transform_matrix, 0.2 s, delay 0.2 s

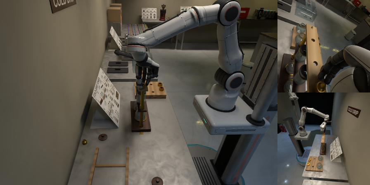R 531 -46 354, 0 1 -100, -51 -86 -1, 36, tips 21 38 176, 34 95 178, 9 95 178, -14 57 94, -31 55 85. Base. Camera 622 829 840, -7 -85 -53, -100 6 3
matrix: 0.863 -0.506 -0.003 0.531 -0.506 -0.863 0.014 -0.046 -0.009 -0.011 -1.000 0.354; gripper: 0.036; thumb: 0.021 0.038 0.176; index: 0.034 0.095 0.178; middle: 0.009 0.095 0.178; ring: -0.014 0.057 0.094; little: -0.031 0.055 0.085
base: 0.000 0.000 0.000

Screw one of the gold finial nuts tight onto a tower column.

matrix: 0.944 0.329 -0.003 0.529 0.329 -0.944 0.001 -0.045 -0.002 -0.002 -1.000 0.355; gripper: 0.037; thumb: 0.022 0.037 0.176; index: 0.034 0.094 0.178; middle: 0.009 0.096 0.178; ring: -0.014 0.057 0.093; little: -0.030 0.055 0.084
